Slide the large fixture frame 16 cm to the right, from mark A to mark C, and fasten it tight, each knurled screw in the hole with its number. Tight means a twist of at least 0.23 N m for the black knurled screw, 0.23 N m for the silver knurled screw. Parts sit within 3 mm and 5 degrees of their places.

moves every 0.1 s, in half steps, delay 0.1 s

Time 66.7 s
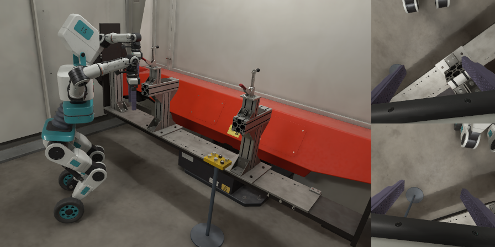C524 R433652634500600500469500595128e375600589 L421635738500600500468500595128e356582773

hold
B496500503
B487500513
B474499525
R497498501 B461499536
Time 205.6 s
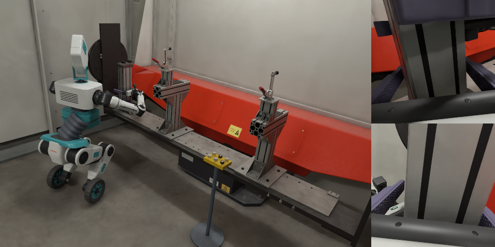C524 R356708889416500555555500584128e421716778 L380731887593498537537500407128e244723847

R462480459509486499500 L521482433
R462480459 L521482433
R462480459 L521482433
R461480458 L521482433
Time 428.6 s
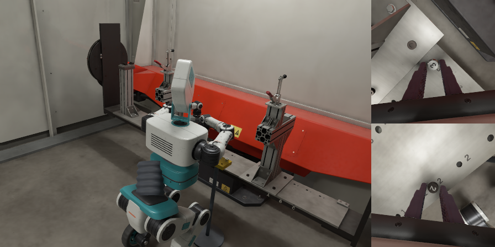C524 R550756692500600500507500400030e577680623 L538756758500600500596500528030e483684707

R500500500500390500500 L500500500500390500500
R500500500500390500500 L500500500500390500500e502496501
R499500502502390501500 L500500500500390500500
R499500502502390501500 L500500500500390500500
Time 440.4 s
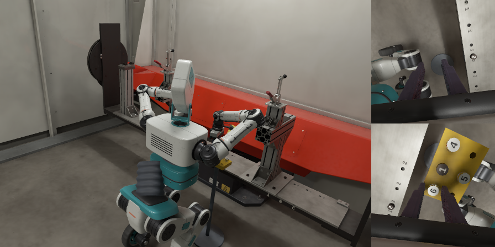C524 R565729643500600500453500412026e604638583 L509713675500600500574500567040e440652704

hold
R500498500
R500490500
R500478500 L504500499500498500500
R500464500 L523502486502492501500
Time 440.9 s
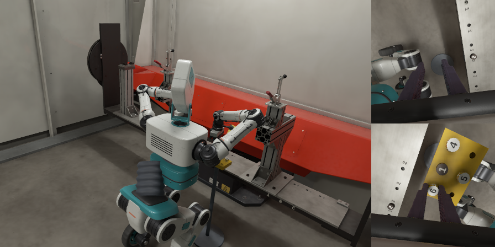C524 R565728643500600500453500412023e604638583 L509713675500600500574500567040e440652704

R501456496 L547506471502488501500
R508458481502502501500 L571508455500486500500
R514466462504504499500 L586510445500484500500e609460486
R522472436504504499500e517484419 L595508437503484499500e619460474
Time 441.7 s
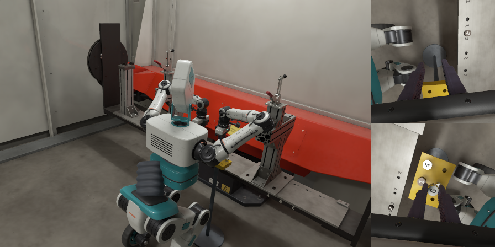C524 R572714624501600505449505414023e608633557 L541716655498600502560500580040e481640696

R549508396497522497500 L600504435499488497500e597500438
R556516400494526498500 L600504435499488497500e592508434
R561522406494528500500 L598502434499486497500e585512428
R561528418493528502500 L592502439499486497500e575514427
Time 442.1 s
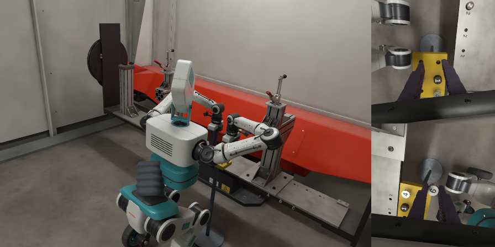C524 R583716601503600505436505424023e612643530 L563717640498600501551500586040e504640683

R557528432493526502500 L584504444499488496500e563518432
R549524450495522503500e498574451 L566510457499488496500e543518448
R535518467495518503500 L542512473499488496500e527514467
R520512483496510501500 L523508488e510506486
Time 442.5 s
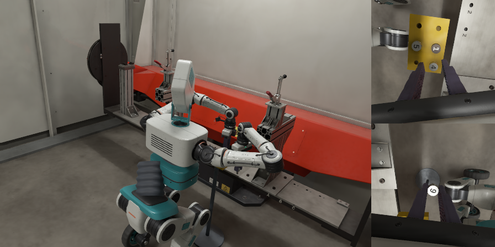C524 R595722586500600501422501437023e611662513 L581719628498600501543500590040e518644667

hold
hold
hold
L502514501
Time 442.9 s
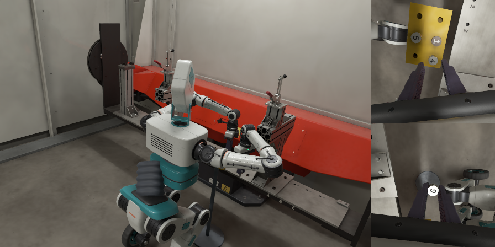C524 R597723584500600500420500441023e611664511 L583720627500600500540500592040e520645665

L502530501
L499534502
L500528500
L500524500
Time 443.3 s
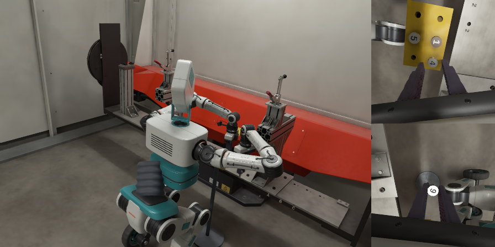C524 R597723584500600500420500441023e611664511 L584725627500600500540500592040e521647666

L500518500
L500510500
L500506500500500500474
hold
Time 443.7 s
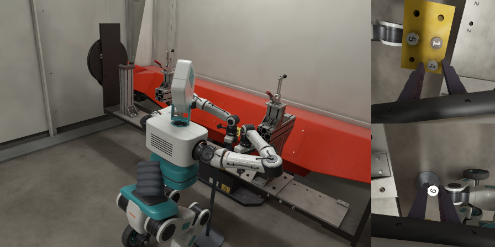C524 R597723584500600500420500441023e611664511 L584729627500600500540500592040e522649667

hold
hold
hold
hold
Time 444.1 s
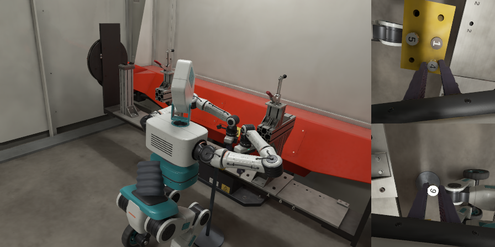C524 R597723584500600500420500441023e611664511 L584729627500600500540500592024e522649667

L500498500
L500490500
L500478500
L500466500e491480495
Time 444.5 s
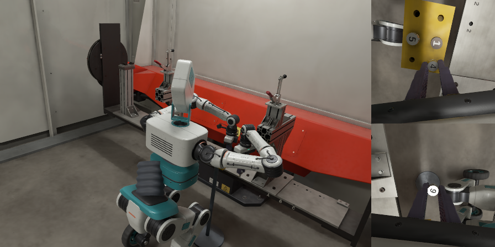C524 R597723584500600500420500441023e611664511 L584728627500600500540500592023e522649667

L497456501498496499500
L484458512489476501500
L468464523479454500500
R500498500 L446468538472448502500e428482584
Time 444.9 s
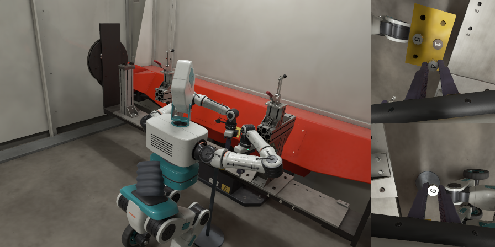C524 R597723584500600500420500441023e611664511 L581719628500600495528505596023e518645669

L426472548469450505500e407488597
L414478555470452508500e393498597
L408482560474452509500e386504584
L404486560480452511500e381504568
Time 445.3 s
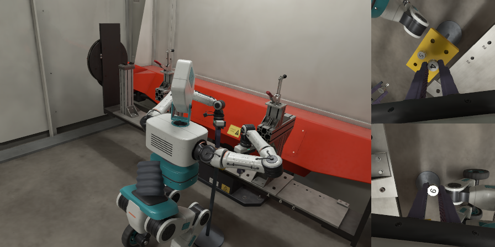C524 R597723584500600500420500441023e611664511 L565713639505596474489527596023e498642689

L404490560483452514500e379506553
L404492560486448517500e381506539
L403494562490444520500e379506525
L401498562493438521500e379506511
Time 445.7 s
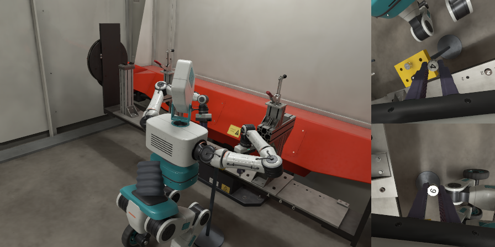C524 R597723584500600500420500441023e611664511 L543711653509593464450535579023e470643701

L401500562497432522500e381506499
L408500560502426526500e390504489
L418504556506422527500e407506484
L429506547509420526500e426502481
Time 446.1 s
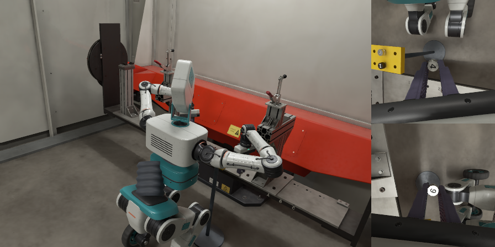C524 R597723584500600500420500441023e611665511 L522711665512594468412524540023e443645701

L442506539511420524500e447498482
L456506533514422523500e472502489
L469506526514424521500
L482504517515424519500e508484496
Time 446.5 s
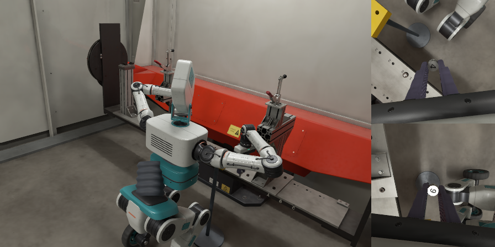C524 R597723584500600500420500441023e611665511 L511712673510598483402507482023e431646698

L490504512515424519500e524476497
L498504506514422517500e533460489
L504504501513426512500
L503502499506454506500
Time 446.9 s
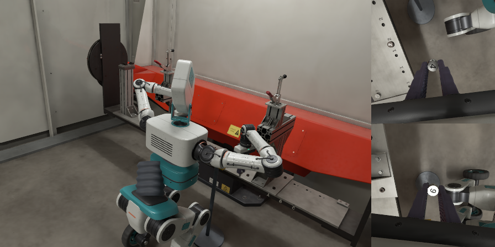C524 R597723584500600499420500441023e611664511 L509713675501600498428500430023e435641696

L500500500502484501500
hold
hold
hold
B496500505
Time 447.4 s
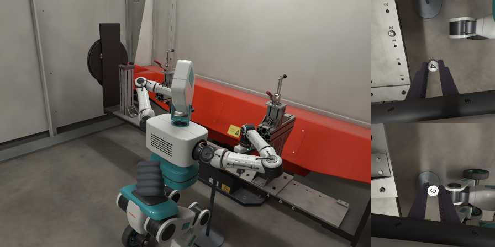C524 R597723584500600500420500441023e611664511 L509713675500600500438500421023e437637695

B488500513
B478500522
B470499530
B463498538
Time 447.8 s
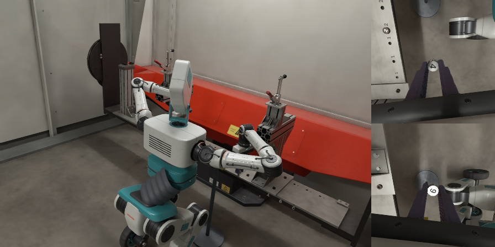C524 R594723584500600499422500438023e610664512 L502713672500600500441500419023e430637689

R500500500 B456498546
L498500499 B450498553
R499498502 B444497558
B440497562
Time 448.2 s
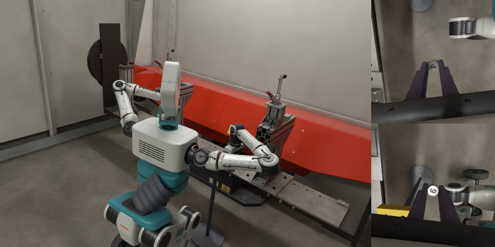C524 R581723583500600499431500427023e607664514 L478713658500600500453500412023e403637664

R500500500502500501500 B436496566
B434496569
L501498498499498502500 B433495571
B432495571
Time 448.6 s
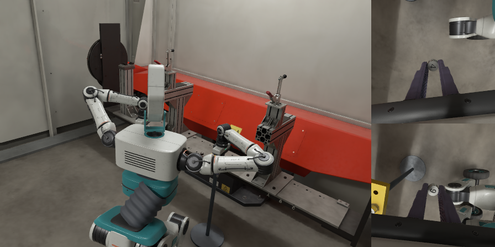C524 R562723579500600500447500415023e602664516 L446713630500600500472500404023e372637622

B433495570
B435496569
B438496566
B442497561
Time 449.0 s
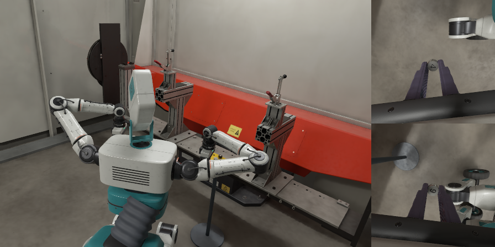C524 R543723570500600500467500405023e596664517 L419713594500600500495500400023e349637570

B447497555
R500500500 B452498550
B459499543
B466499535
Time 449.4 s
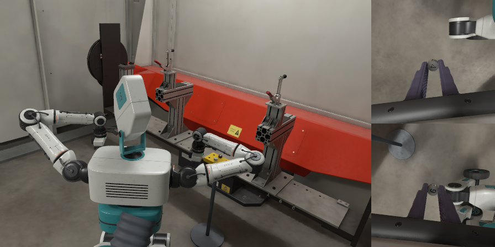C524 R530723559500600500485500401023e591664517 L403713562500600500512500401023e338637525

B474499527
R502500501 B482499519
B491500510
R503500499500502500500 L501500503500502500500 B498500501
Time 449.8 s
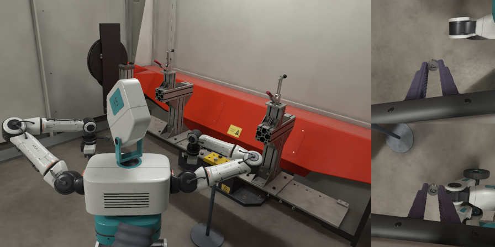C524 R524723553500600500493500400023e589665516 L398713544500600500521500402023e336637502

B502500492
R500500500 B502500484
B502500476
B503500468
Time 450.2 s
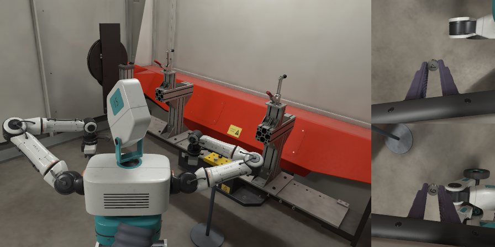C524 R526723552500600500491500400023e590665513 L399713546500600500518500402023e337637505

B504500461
B505500454
R501500498 L502500501 B505500447
B506500441
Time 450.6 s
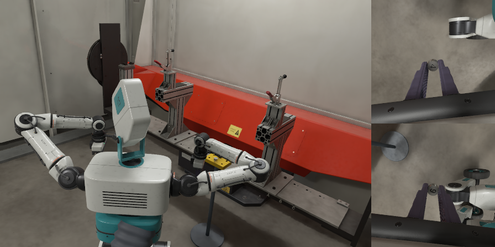C524 R534723545500600500479500402023e594665499 L408713554500600500506500400023e342637521

B507500436
B507499431
B508499427
B508500424
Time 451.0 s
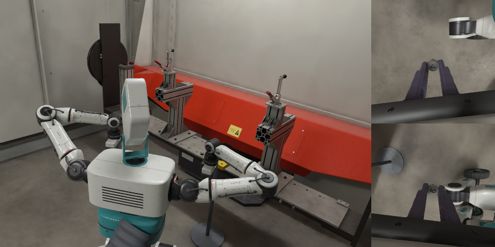C524 R547723531500600500460500408023e596665474 L425713565500600500487500401023e354637546

B508500422
L500498500 B508499421
R501500498 B509499420
B509499420
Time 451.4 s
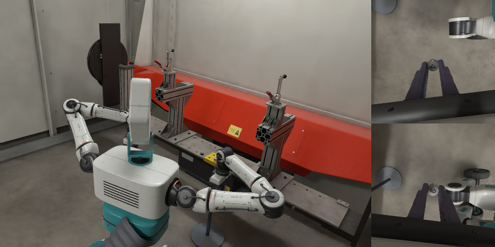C524 R558723511500600500439500421023e592665445 L448713574499600500463500407023e374637573

B508500421
B508500423
L500500500 B508499426
R502500501 B508499430
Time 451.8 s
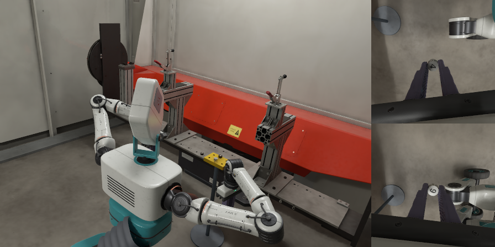C524 R565723489500600500421500438023e581666416 L473713577499600500441500419023e401637594

B507500434
B506500439
B506499444
B505499451
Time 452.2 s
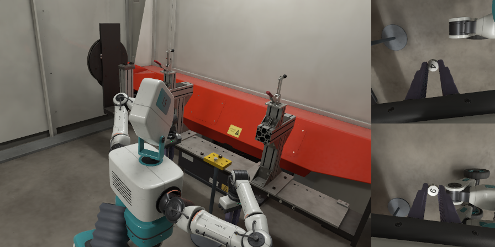C524 R566723470500600500410500456023e567666395 L495713575500600500426500433023e428637606

R499500502 B504500458
B504500465
L497500501 B503500472
B502500480
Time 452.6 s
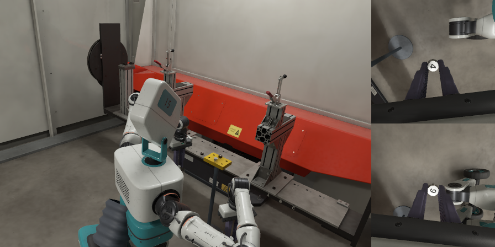C524 R564723458500600500405500468023e555665383 L508713571500600500418500443023e446637611

R500498500 B501500489
B502500497
B509500504
B521500511
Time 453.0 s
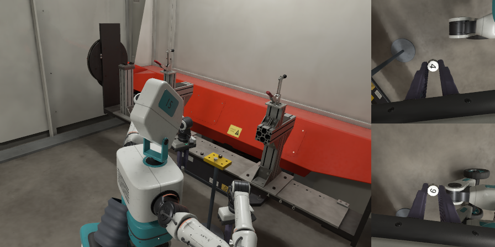C524 R564723454500600500404500472023e552665380 L512713570500600500415500447023e451637612

R501500503 B535501517
B546501523
B554501527
L500500500 B558502529
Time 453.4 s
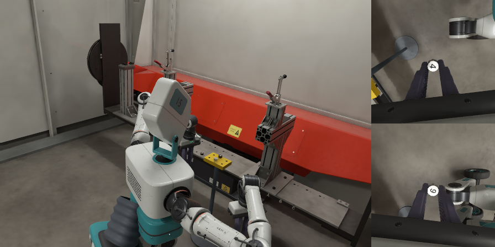C524 R578723466500600500405500467023e570665392 L520713578500600501418500443023e457637618

B560502530
B559502529
B554501527
R500500500 B547501524
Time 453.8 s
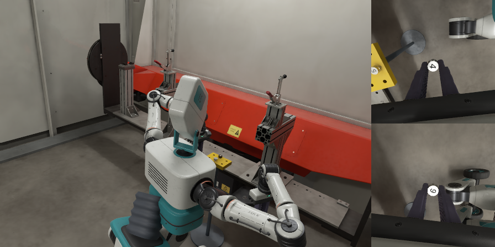C524 R602723490500600500409500459023e601665415 L535713596500600500424500435023e468637630

B537501519
B526500513
B513500507
hold
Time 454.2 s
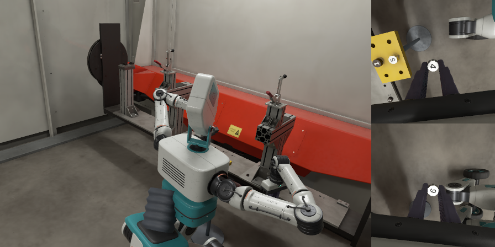C524 R617723506500600500412500453023e621665432 L543713609500600500428500431023e475637639

hold
hold
hold
hold
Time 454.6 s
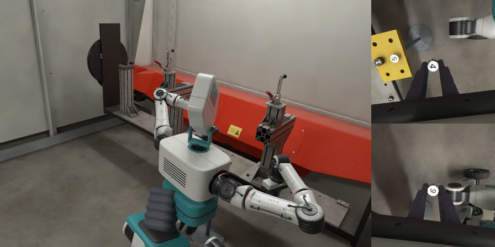C524 R618723507500600500412500453023e621665432 L543713609500600500428500431023e475637639

hold
B509500505
B523500513
B538501521
B549501527
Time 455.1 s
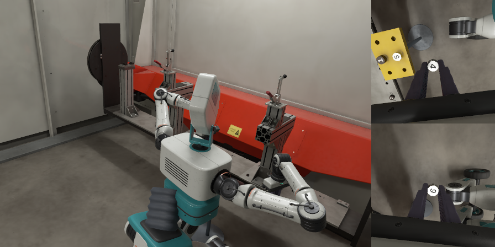C524 R621723512500600500413501451023e626665437 L545713612500600501429501429023e476637641

B555501531
B556502532
B553502531
B546501527
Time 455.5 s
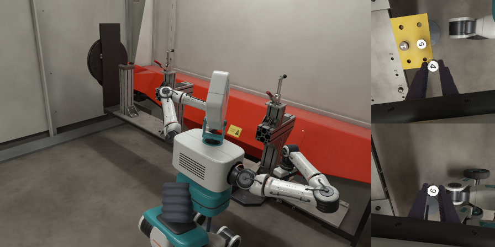C524 R639723537500600500417500444023e651665463 L554713630500600500436500423023e483637652

B536501520
B522501512
B508500505
hold
